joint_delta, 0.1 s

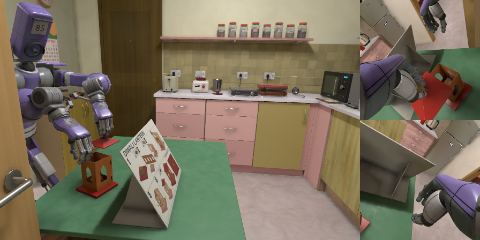R joints 93 33 -36 60 42 -74 12, 710 -324 978, 2 -1 -100, 100 -7 2, 30, tips 15 24 124, 21 69 125, 4 69 125, -13 70 122. L joints 115 6 -85 69 64 -63 38, 625 -108 980, 0 0 -100, -87 49 0, 7, tips 15 -34 124, 21 -55 126, 4 -58 125, -12 -51 122. Torso joints 413. Base. Camera 1266 -891 1303, -33 91 -25, 94 35 2

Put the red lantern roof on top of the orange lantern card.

R500500500500500500500501t500500500i500499500m500500500r500500500 L498411494380513529462493t501490497i499508497m500503499r500500500 B500500500
